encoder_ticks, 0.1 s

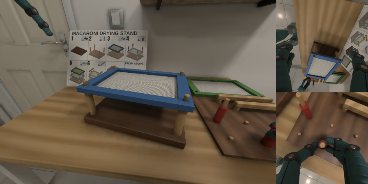R joints 40 90 -51 135 -124 50 -49, 385 -280 59, 42 20 -88, 44 -90 0, 14, tips 0 -16 146, 12 15 147, -12 15 147. L joints 70 79 -37 96 -75 100 43, 455 323 254, 2 -24 -97, 100 10 0, 126, tips 0 75 145, 12 -74 147, -12 -74 147. Torso joints 480. Base. Head 7 29. Camera 198 11 241, 87 10 -48, 12 -99 0
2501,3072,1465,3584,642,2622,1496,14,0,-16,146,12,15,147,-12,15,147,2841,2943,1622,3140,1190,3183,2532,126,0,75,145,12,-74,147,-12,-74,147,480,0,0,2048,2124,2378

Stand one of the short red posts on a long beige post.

2503,3074,1466,3585,645,2622,1495,0,0,-11,144,12,13,146,-12,14,147,2841,2943,1622,3140,1190,3183,2532,126,0,75,145,12,-74,147,-12,-74,147,480,0,0,2048,2123,2376
